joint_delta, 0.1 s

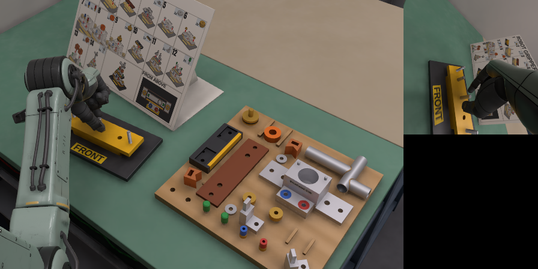R joints -25 13 97 -8 -71 -16, 631 221 84, 18 -25 -95, 82 57 0, 13, tips 20 33 149, 21 78 150, 8 53 90, -14 49 80. Torso joints 778. Base. Camera 15 -265 819, 64 25 -73, 36 -93 -1

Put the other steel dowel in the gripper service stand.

R500500500500500500493t500505500i500496500m500500500r500500500 B500500500
